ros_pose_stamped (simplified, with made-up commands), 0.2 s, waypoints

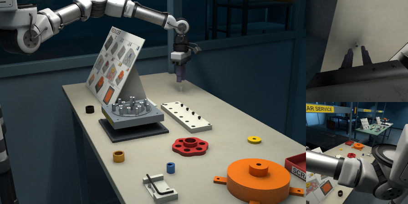R 874 71 58, -1 0 -100, -78 -63 1, 25. Base. Camera 175 -1305 490, 36 87 -33, 92 -39 -3
pose: {position: {x: 0.8737, y: 0.0712, z: 0.0580}, orientation: {x: 0.902, y: -0.432, z: -0.007, w: 0.001}}
gripper: {position: 0.0254}
base: {forward: 0.0000, left: 0.0000, turn_left: 0.000}

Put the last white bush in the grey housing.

pose: {position: {x: 0.8749, y: 0.0700, z: 0.0300}, orientation: {x: 0.902, y: -0.431, z: -0.003, w: -0.001}}
base: {forward: -0.0001, left: -0.0001, turn_left: 0.000}
